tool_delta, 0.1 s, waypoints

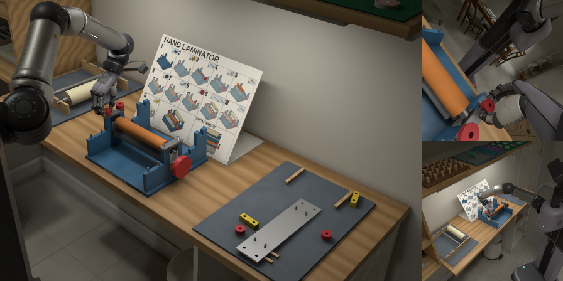R -294 779 1375, 0 100 0, -59 0 -81, 21, tips 12 23 105, 20 57 105, 5 56 105, -8 34 55. Base. Camera 1779, 1 54 84, 100 -2 0

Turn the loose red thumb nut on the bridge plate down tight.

R500501500500500525484t502516496i499490497m500493498r500500497 B500500500
